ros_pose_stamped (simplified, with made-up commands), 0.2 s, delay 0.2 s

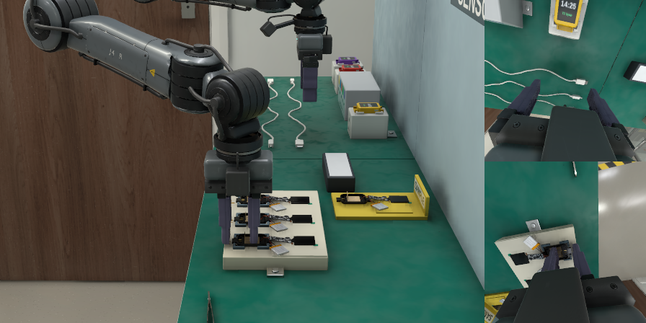R 324 -441 38, 0 0 -100, -100 1 0, 30. L 451 104 109, 0 0 -100, 0 -100 0, 94. Base. Camera 366 -1435 521, -3 94 -35, 100 3 -1
right_pose: {position: {x: 0.3244, y: -0.4414, z: 0.0375}, orientation: {x: -0.705, y: 0.709, z: 0.000, w: 0.001}}
right_gripper: {position: 0.0296}
left_pose: {position: {x: 0.4513, y: 0.1040, z: 0.1089}, orientation: {x: 1.000, y: 0.000, z: 0.000, w: 0.000}}
left_gripper: {position: 0.0940}
base: {forward: 0.0000, left: 0.0000, turn_left: 0.000}

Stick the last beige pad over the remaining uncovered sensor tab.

right_pose: {position: {x: 0.3235, y: -0.4410, z: 0.0480}, orientation: {x: -0.705, y: 0.710, z: 0.001, w: -0.001}}
right_gripper: {position: 0.0300}
left_pose: {position: {x: 0.4513, y: 0.1041, z: 0.1089}, orientation: {x: 1.000, y: 0.000, z: 0.000, w: 0.000}}
base: {forward: -0.0002, left: -0.0002, turn_left: 0.000}
